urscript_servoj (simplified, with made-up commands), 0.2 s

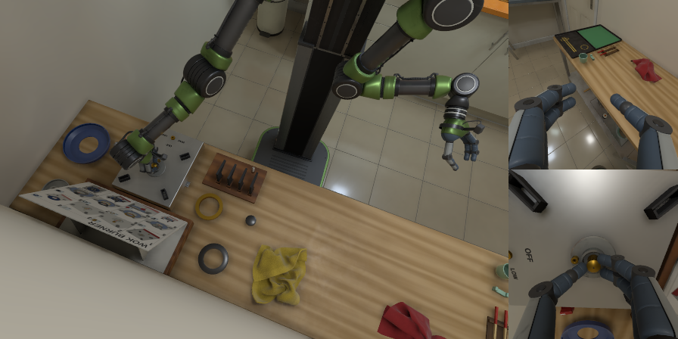R joints 29 36 41 -22 -110 -36, 518 -508 88, 1 1 -100, 100 10 1, 15, tips 0 -17 145, 12 14 146, -12 17 145. L joints 94 -26 137 65 -99 43, 240 517 310, 53 63 -57, 76 -65 0, 50, tips 0 34 145, 12 -33 147, -12 -33 147. Torso joints 814. Base. Camera 864 -29 1190, -38 -9 -92, -32 95 4
right: servoj([0.5088, 0.6339, 0.7115, -0.3917, -1.9151, -0.6347])
right: rq_move(224)
right: set_thumb([0.000, -0.017, 0.145])
right: set_index([0.012, 0.014, 0.146])
right: set_middle([-0.012, 0.017, 0.145])
left: servoj([1.6397, -0.4554, 2.3853, 1.1396, -1.7228, 0.7461])
left: rq_move(155)
left: set_thumb([0.000, 0.034, 0.145])
left: set_index([0.012, -0.033, 0.147])
left: set_middle([-0.012, -0.033, 0.147])
set_torso([0.814])
set_base([0.000, 0.000, 0.0000])

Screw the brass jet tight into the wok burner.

right: servoj([0.4597, 0.4792, 0.9768, -0.6489, -1.6955, -1.2242])
right: set_thumb([0.000, -0.016, 0.144])
right: set_index([0.012, 0.015, 0.145])
left: rq_move(154)
left: set_index([0.012, -0.033, 0.146])
left: set_middle([-0.012, -0.033, 0.146])
set_base([0.000, 0.000, 0.0001])
